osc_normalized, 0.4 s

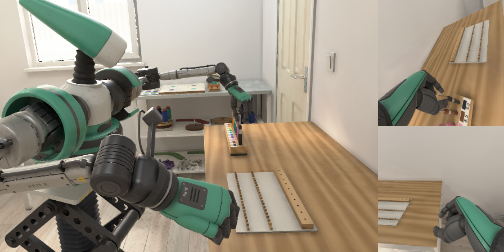R 512 -388 210, 1 60 -80, 100 -3 -1, 13, tips 15 27 124, 15 67 126, 6 44 74, -10 41 66, -21 39 60. L 477 460 155, 0 0 -100, -84 54 0, 7, tips 15 -31 125, 15 -63 125, 6 -44 74, -10 -40 66, -21 -39 60. Base. Camera 603 -880 522, -24 93 -28, 97 24 -5

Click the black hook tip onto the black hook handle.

[0.000, 0.000, 0.000, 0.000, 0.000, 0.000, 0.72, 0.000, 0.000, 0.000, 0.000, 0.000, 0.000, 0.000, 0.000, 0.000, 0.000, 0.000, 0.000, 0.000, 0.000, 0.000, 0.007, 0.002, -0.060, 0.000, 0.000, 0.000, 0.84, 0.000, 0.000, 0.000, 0.000, 0.000, 0.000, 0.000, 0.000, 0.000, 0.000, 0.000, 0.000, 0.000, 0.000, 0.000, 0.000, 0.000, 0.000]
